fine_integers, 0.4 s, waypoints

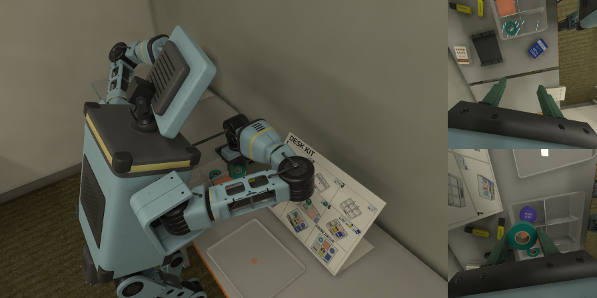R 370 -66 157, -1 0 -100, -100 -5 1, 55. L 330 256 323, -1 0 -100, -91 42 1, 63. Base. Camera -100 -811 1012, 37 67 -65, 85 -53 -6
36957,-6630,15690,22747,-21549,-37,5499,33014,25634,32277,16817,-26462,-100,6329,0,0,0

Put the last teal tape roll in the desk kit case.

34785,8933,10754,26444,-16875,-137,4501,32987,25647,32297,16819,-26461,-79,6329,-12,-5,1
